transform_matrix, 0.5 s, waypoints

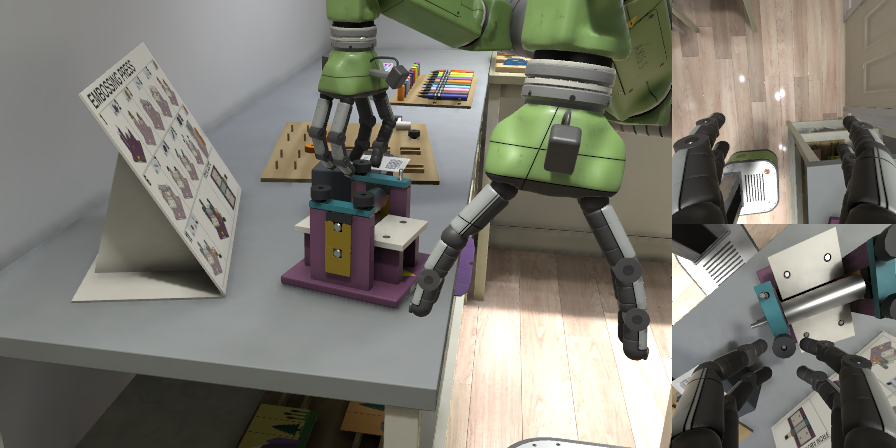R 467 161 936, 0 0 -100, 54 84 0, 35, tips 18 -26 146, 18 25 147, -18 23 147, -18 -22 147. L 246 628 969, 8 23 -97, 99 -7 7, 126, tips 18 74 147, 18 -74 147, -18 -74 147, -18 74 147. Base. Camera 276 1134 1229, 20 -91 -36, -98 -22 0
right matrix: -0.840 0.542 -0.004 0.467 0.542 0.840 -0.002 0.161 0.002 -0.004 -1.000 0.936; gripper: 0.035; thumb: 0.018 -0.026 0.146; index: 0.018 0.025 0.147; middle: -0.018 0.023 0.147; ring: -0.018 -0.022 0.147
left matrix: 0.053 0.995 0.085 0.246 0.970 -0.071 0.232 0.628 0.237 0.070 -0.969 0.969; gripper: 0.126; thumb: 0.018 0.074 0.147; index: 0.018 -0.074 0.147; middle: -0.018 -0.074 0.147; ring: -0.018 0.074 0.147
base: 0.000 0.000 0.000

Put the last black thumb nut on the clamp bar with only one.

right matrix: -0.845 0.535 -0.004 0.467 0.535 0.845 -0.003 0.159 0.002 -0.004 -1.000 0.945; thumb: 0.018 -0.026 0.147; index: 0.018 0.026 0.147; middle: -0.018 0.025 0.147; ring: -0.018 -0.025 0.147
left matrix: 0.053 0.995 0.085 0.246 0.970 -0.071 0.232 0.629 0.237 0.070 -0.969 0.969
